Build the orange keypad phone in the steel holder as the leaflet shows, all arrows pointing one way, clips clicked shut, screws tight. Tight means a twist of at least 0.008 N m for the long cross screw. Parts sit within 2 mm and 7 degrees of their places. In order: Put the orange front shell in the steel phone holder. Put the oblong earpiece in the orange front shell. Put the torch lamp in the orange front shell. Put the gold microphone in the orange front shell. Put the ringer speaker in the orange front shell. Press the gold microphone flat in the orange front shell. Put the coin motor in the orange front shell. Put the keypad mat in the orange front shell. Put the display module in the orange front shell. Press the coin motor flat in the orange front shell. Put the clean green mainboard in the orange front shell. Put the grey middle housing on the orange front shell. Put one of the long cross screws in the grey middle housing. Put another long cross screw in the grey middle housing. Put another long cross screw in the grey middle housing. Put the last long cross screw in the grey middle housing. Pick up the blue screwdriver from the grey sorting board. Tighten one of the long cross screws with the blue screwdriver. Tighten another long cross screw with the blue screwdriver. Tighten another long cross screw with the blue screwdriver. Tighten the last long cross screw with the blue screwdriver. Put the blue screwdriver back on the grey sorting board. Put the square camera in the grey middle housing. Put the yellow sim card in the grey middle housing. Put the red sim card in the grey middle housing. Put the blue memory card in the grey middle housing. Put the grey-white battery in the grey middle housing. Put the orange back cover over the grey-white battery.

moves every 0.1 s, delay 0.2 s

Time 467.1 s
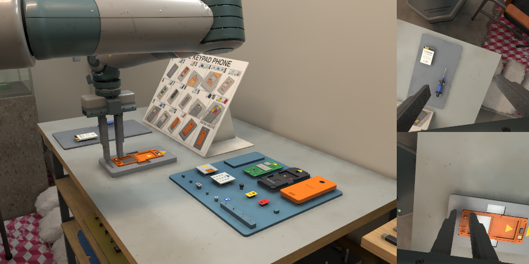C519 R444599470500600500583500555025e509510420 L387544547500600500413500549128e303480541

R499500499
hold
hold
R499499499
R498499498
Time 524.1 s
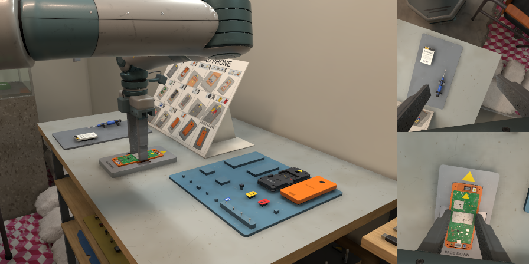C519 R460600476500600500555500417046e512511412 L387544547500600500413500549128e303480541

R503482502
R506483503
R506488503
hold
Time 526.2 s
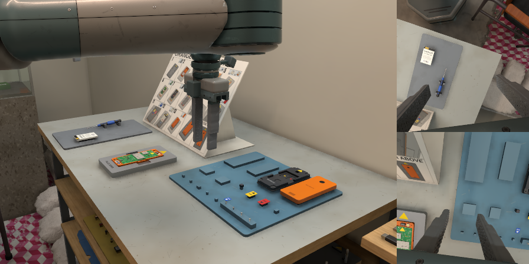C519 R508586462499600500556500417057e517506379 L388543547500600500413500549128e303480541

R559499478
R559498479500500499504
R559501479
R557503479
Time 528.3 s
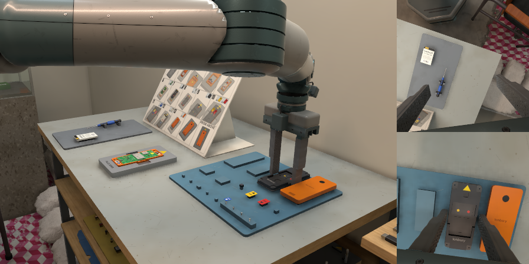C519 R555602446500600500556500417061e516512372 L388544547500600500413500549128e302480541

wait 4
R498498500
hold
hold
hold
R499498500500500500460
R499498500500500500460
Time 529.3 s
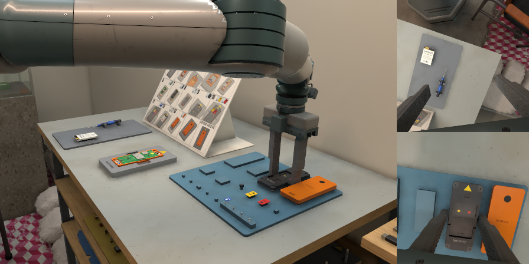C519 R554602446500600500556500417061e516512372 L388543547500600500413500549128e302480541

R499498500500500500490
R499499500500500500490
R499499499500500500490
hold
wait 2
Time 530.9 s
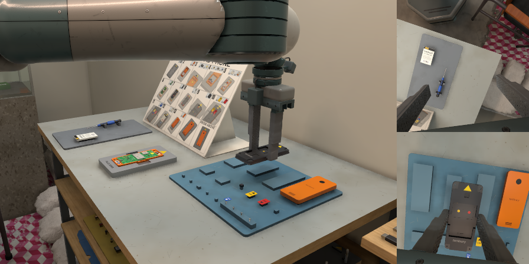C519 R536587452501600500556500417055e516507370 L388544547500600500413500549128e302480541

R432499521
R432499520
R432499520
R432499520e500495534
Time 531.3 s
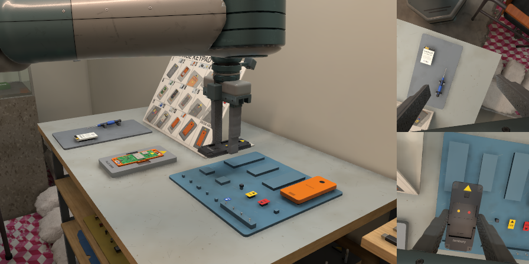C519 R513587460501600500556500417055e516506375 L388543547500600500413500549128e303480541

R432499521
R432499521
R433500521
R433501521
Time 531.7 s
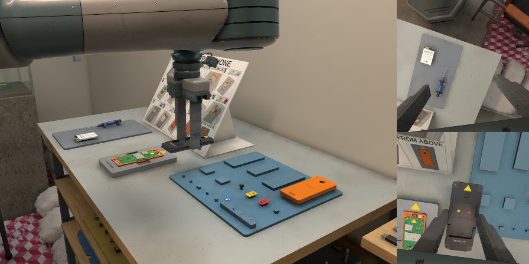C519 R489587467501600500555500417055e516505387 L388544547500600500413500549128e303480541

R435504519e491500552
R443511517
R454519513
R470525508
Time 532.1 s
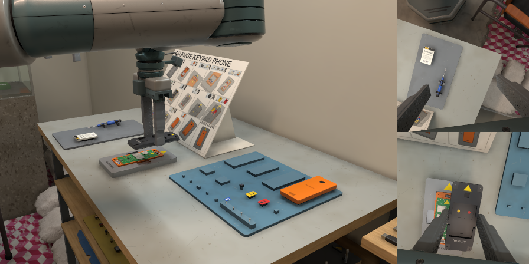C519 R467588474501600500556499417055e513505405 L388544547500600500413500549128e303480541

R485525503
R495516501
R499507499501501500500
hold
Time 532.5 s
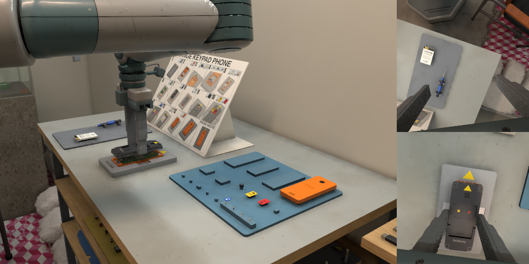C519 R459597476500600500556500417055e512509412 L387544547500600500413500549128e303480541

hold
hold
hold
hold
R500500500
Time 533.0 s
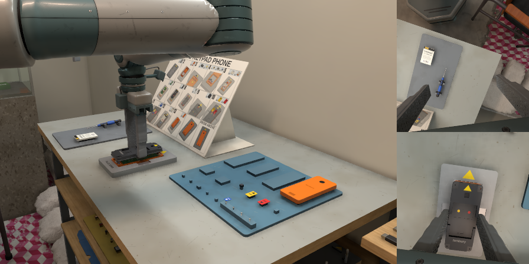C519 R460597476500600500555500416055e512510412 L387544547500600500413500549128e303480541

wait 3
R499500499
R499502498
R499503498
R499504499
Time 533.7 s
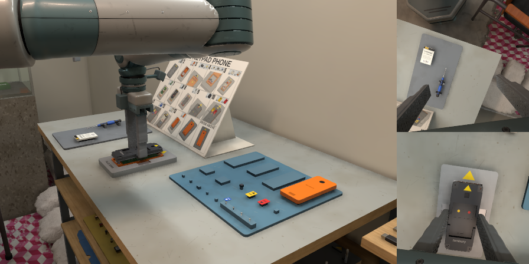C519 R460598476500600500555500416055e512510412 L387544547500600500413500549128e303480541

R499504499
R499504499
R500504499
R500505499
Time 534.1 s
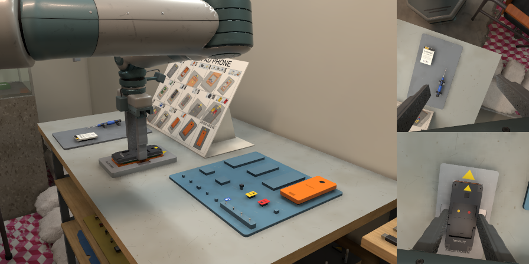C519 R460599476500600500555500416055e512511412 L387544547500600500413500549128e303480541

R500506500
R500508500
R500510500
R500512499
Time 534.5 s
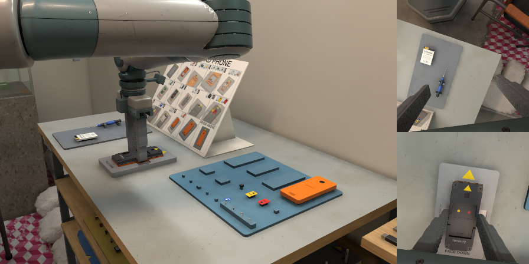C519 R460600476500600500555500416055e512512412 L387543547500600500413500549128e303480541

hold
hold
R499508499
R499506499
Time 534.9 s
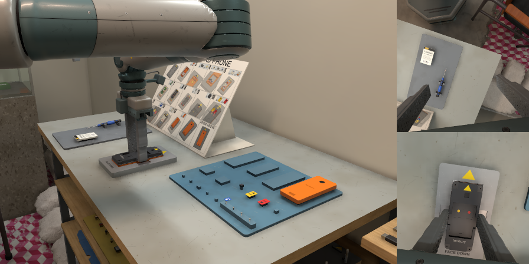C519 R460600476501600500555500416055e511512412 L387543547500600500413500549128e303480541

R499504499
R499502499
hold
hold
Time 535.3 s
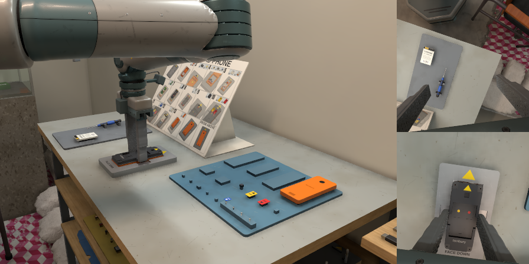C519 R460600476501600501555500416055e512512412 L387544547500600500413500549128e303480541

R499499499500500500500
hold
hold
hold
R499499499500500500510
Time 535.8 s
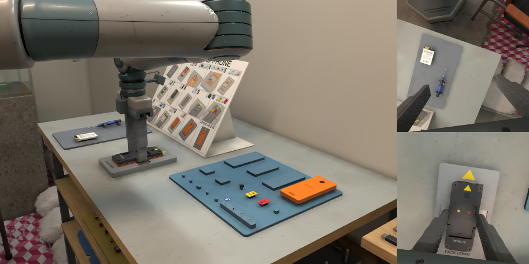C519 R460600476501600501555500416055e512512412 L388544548500600500413500549128e303480541

R499499499500500500509
hold
hold
hold
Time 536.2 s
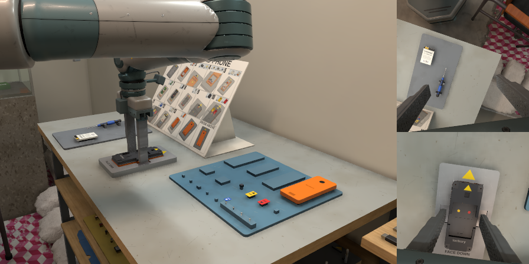C519 R460600476501600500555500416064e512512412 L387543547500600500413500549128e302480541

R500495500
R500490500
R503485502
R506484503
R506487503
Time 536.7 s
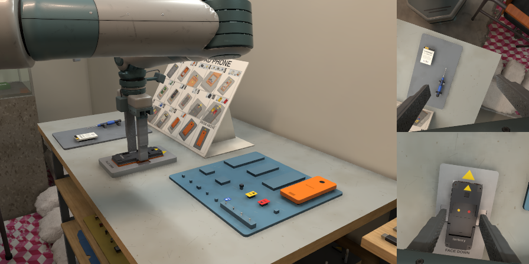C519 R460599476500600500555500416064e512511412 L388543547500600500413500549128e303480541

hold
hold
hold
R501489497
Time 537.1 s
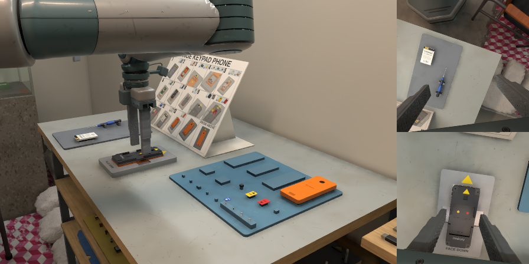C519 R462595477500600500555500416064e512509411 L388544547500600500413500549128e303480541

R504479494
R512473484
R521474474500500500492
R531481463
R537488457499500500488e509497443
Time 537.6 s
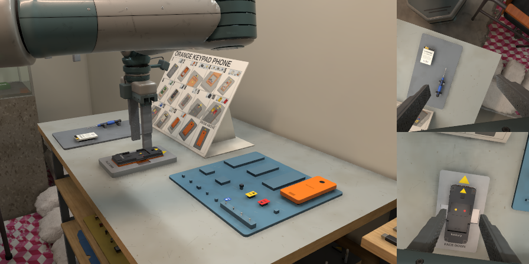C519 R463589475501600501555500416064e513506408 L387544548500600500413500549128e303480541

R540495453e507499437
R540497452499500500491e504501435
R541499452e500506436
R541499452500501500492e496506438
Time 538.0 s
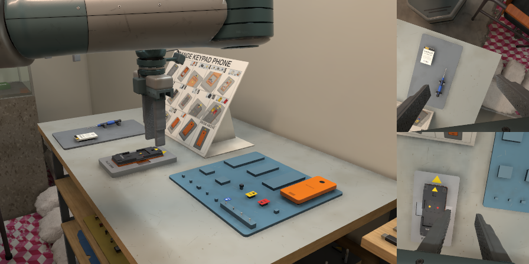C519 R477584459500600500555500416038e516505381 L388544547500600500413500549128e303480541

R541500452
R541499452500500500491
R540499452499500499500
R540499452499500499492
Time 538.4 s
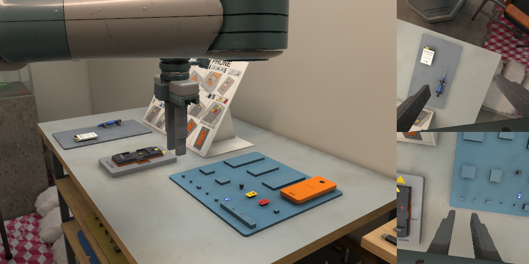C519 R490584445500600501554501416030e515507364 L388543547500600500413500549128e303480541

R540500453
R539504454
R535511459
R528518467
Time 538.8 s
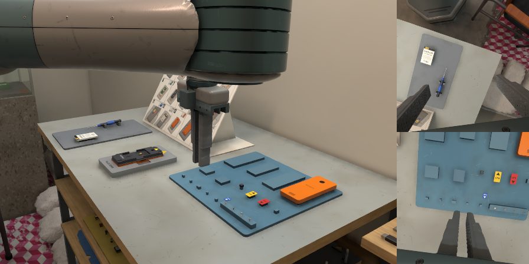C519 R507585426500600500555501416013e509510339 L388544547500600500413500549128e303480541

R517522479
R508522489
R502516496
hold
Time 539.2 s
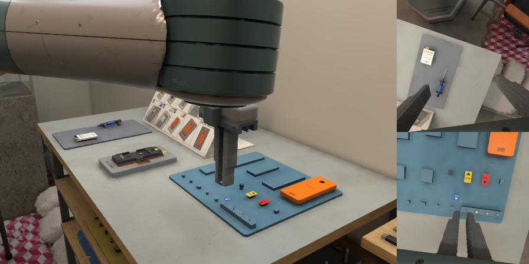C519 R516591416500600500555500416013e506512332 L388543547500600500413500549128e303480541

hold
hold
hold
hold
R498498500
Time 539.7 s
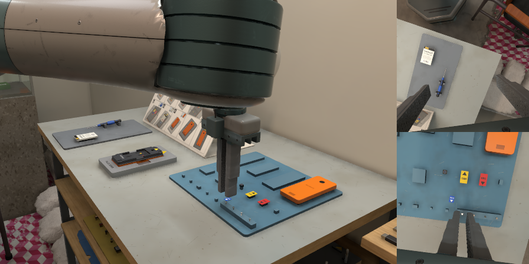C519 R517594415500600500554500416013e506512332 L388543547500600500413500549128e303480541

hold
hold
R498499500
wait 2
R499506500
R499512500
R499516500
R499514499
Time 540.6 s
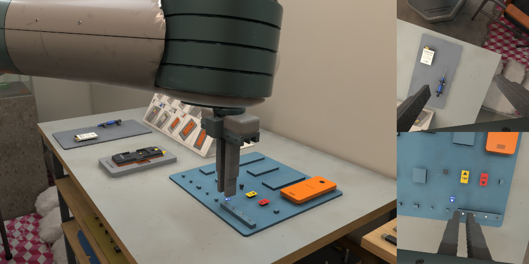C519 R517596415500600500555500416013e506512333 L388543547500600500413500549128e303480541

R499509499
hold
R498500500
hold
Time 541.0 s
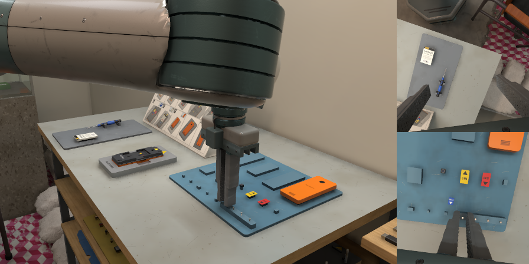C519 R517600415500600500554500416013e506512333 L388544547500600500413500549128e303480541

R498499500500500500487
hold
hold
hold
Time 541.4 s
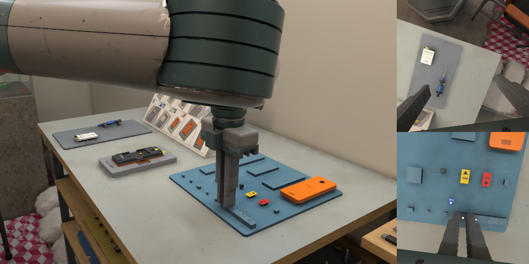C519 R517601415500600500554500416003e506512333 L388543547500600500413500549128e303480541

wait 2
R499488500
R498476501
R494464507
R488460515
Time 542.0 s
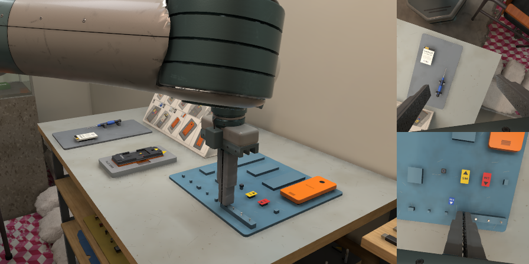C519 R517599416500600500554500416003e506512333 L388544547500600500413500549128e303480541

R480465529
R473474541
R468485550e520490552 Le502501500
R465493553e519488558
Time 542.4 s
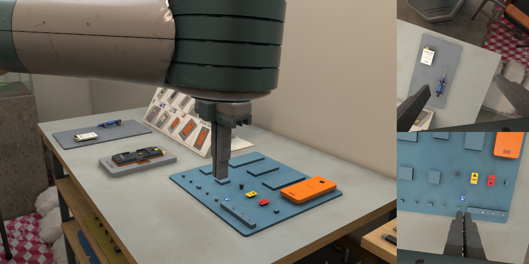C519 R512586422500600500554500416003e507511336 L388543547500600500413500549128e303480541

R465496553
R464498552
R464499552
R464499553
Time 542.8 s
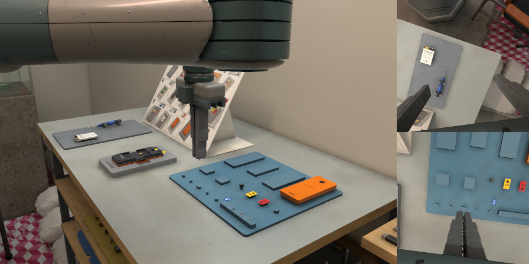C519 R501584441500600499554499416003e514508355 L388544547500600500413500549128e303480541

R464499554e503492568
R464499554
R464499553
R465498553
